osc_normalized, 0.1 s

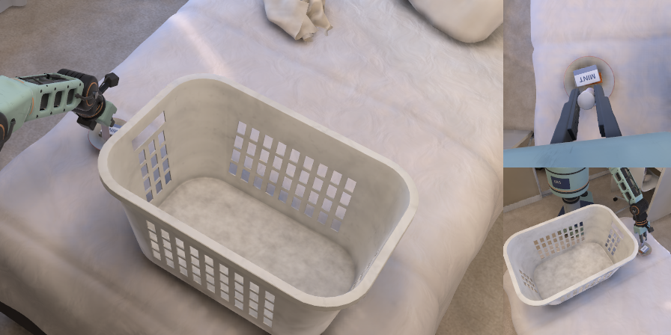R 508 670 79, 26 36 -90, 82 -58 0, 19. Camera 477 -511 1423, 20 58 -79, 97 -22 8

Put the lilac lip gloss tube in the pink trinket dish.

[0.001, -0.003, -0.029, 0.000, 0.000, 0.000, 1.00]
